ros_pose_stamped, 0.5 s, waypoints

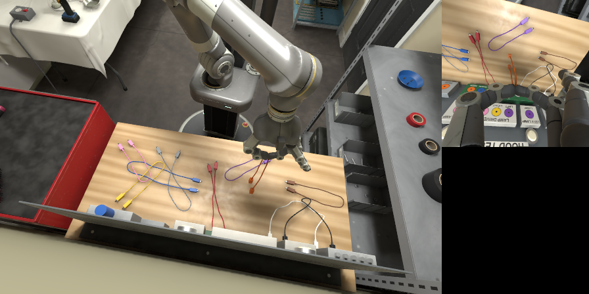R 462 286 1094, 16 9 -98, -27 96 4, 0, tips 0 -11 158, 30 94 177, 0 7 161, -30 107 171. Base. Camera 760 216 1666, -45 -11 -89, -30 95 3
pose: {position: {x: 0.4620, y: 0.2860, z: 1.0936}, orientation: {x: -0.133, y: 0.987, z: 0.034, w: 0.084}}
gripper: {position: 0.0000}
thumb: {thumb_x: 0.0000, thumb_y: -0.0106, thumb_z: 0.1580}
index: {index_x: 0.0303, index_y: 0.0941, index_z: 0.1765}
middle: {middle_x: 0.0000, middle_y: 0.0067, middle_z: 0.1606}
ring: {ring_x: -0.0303, ring_y: 0.1067, ring_z: 0.1712}
base: {forward: 0.0000, left: 0.0000, turn_left: 0.000}

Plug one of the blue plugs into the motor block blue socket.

pose: {position: {x: 0.3915, y: 0.3332, z: 1.0575}, orientation: {x: -0.120, y: 0.989, z: 0.032, w: 0.083}}
thumb: {thumb_x: 0.0000, thumb_y: 0.0064, thumb_z: 0.1460}
index: {index_x: 0.0303, index_y: 0.0948, index_z: 0.1765}
middle: {middle_x: 0.0000, middle_y: -0.0203, middle_z: 0.1400}
ring: {ring_x: -0.0303, ring_y: 0.1073, ring_z: 0.1706}
base: {forward: -0.0001, left: 0.0000, turn_left: 0.000}
